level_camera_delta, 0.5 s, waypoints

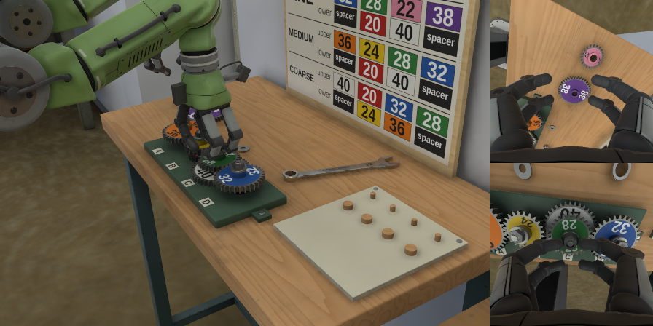R -87 403 805, 0 100 0, 59 0 -81, 20, tips 18 -18 131, 18 18 130, -18 18 130, -18 -18 130. L -185 360 1155, 0 100 0, 65 0 76, 55, tips 18 35 135, 18 -36 135, -18 -35 135, -18 35 135. Base. Camera 466, -3 47 88, 100 7 0

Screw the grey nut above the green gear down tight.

R498500504501531500486t500508496i500487494m500488495r500512495 L500500500500501500501t500500500i500500501m500500500r500500500 B500500500
